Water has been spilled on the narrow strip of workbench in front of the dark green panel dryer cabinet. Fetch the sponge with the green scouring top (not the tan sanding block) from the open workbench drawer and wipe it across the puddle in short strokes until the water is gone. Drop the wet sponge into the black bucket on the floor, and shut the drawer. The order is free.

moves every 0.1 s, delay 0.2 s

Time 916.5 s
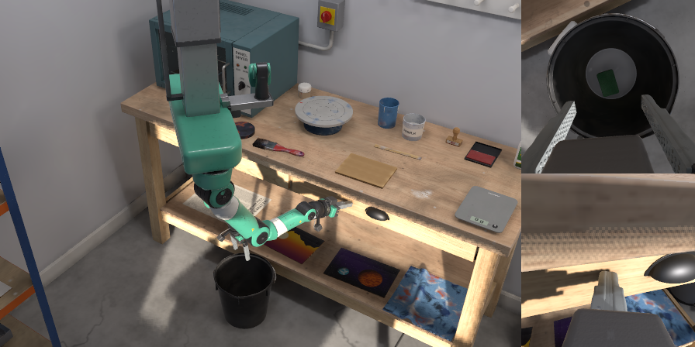C536 R591884730575532558561500421000e497856657 L480981759511599509562500422080e450867735

R475501461499503502540
R471500456499504502540
R472500457498504502540
R476500463498504502540
R482500472499503501537
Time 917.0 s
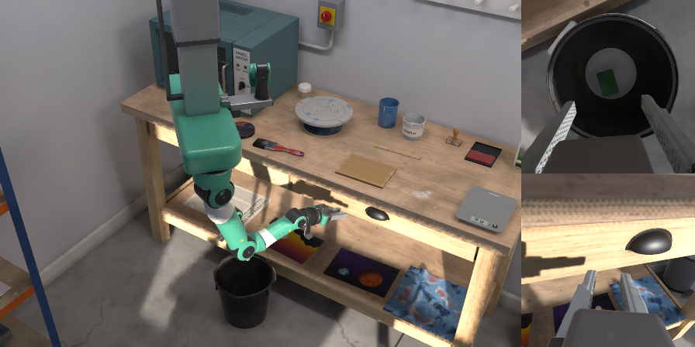C536 R581884715576535555558500419036e486863647 L480981759511599509562500422080e450866735

R490500484
hold
hold
hold
R500500500
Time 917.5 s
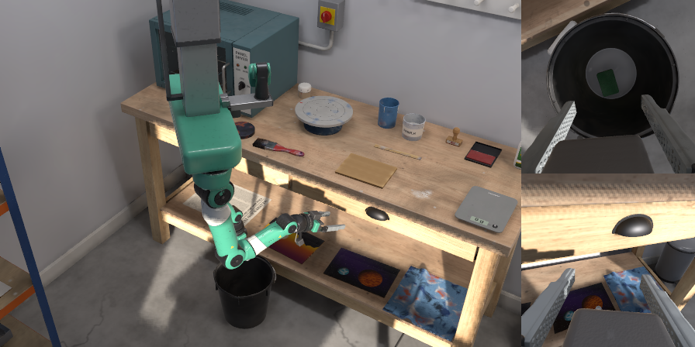C536 R575885705577537552556500417080e477866640 L480981759511599509562500422080e450866735

hold
hold
hold
hold
hold
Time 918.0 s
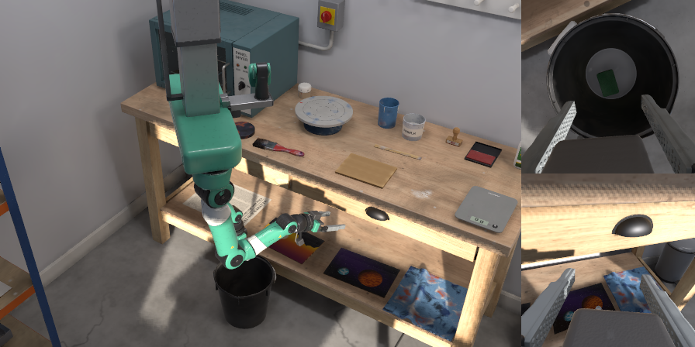C536 R575885705577537552555500417080e477866640 L480981759511599509562500422080e450866735

hold
hold
hold
hold
hold
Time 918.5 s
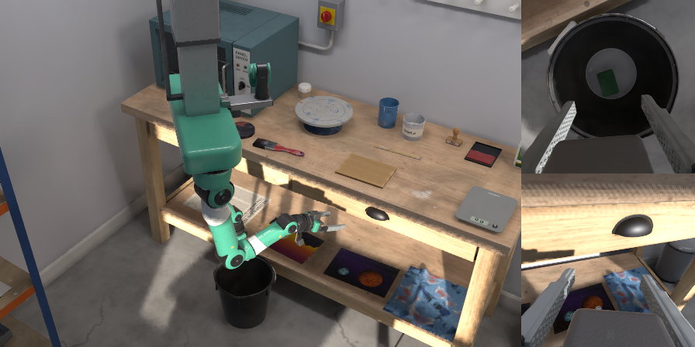C536 R575885705577537552555500417080e477866640 L480981759511599509562500422080e450866735

hold
hold
hold
hold
hold
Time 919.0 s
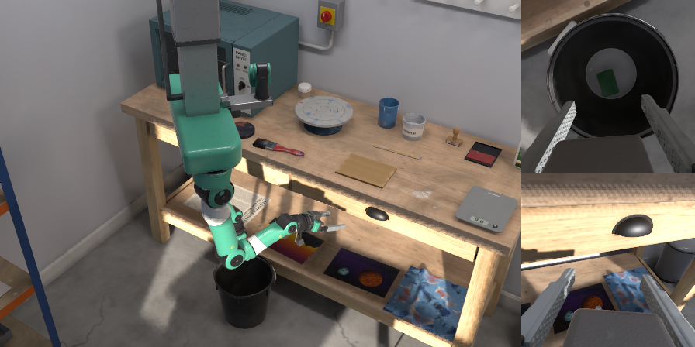C536 R575885705577537552555500417080e477866640 L480981759511599509562500422080e450866735

done
